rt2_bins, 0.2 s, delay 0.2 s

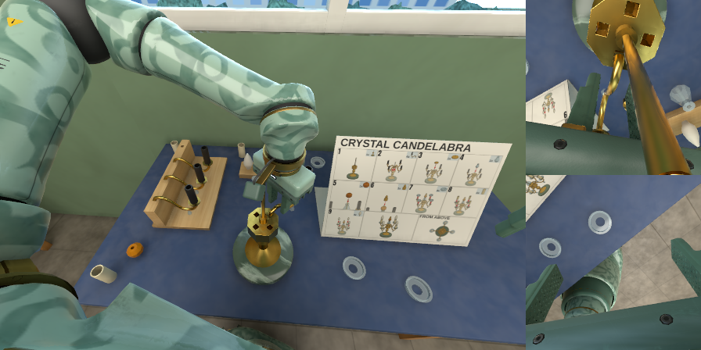R 409 -341 279, 1 0 -100, -20 -98 0, 110. L 387 80 209, 1 0 -100, 45 89 0, 27. Base. Head 21 48. Camera 151 28 564, 63 24 -74, 36 -93 0

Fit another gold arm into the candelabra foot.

0 128 128 128 128 128 128 0 133 135 131 128 128 186 173 128 128 128 128 128
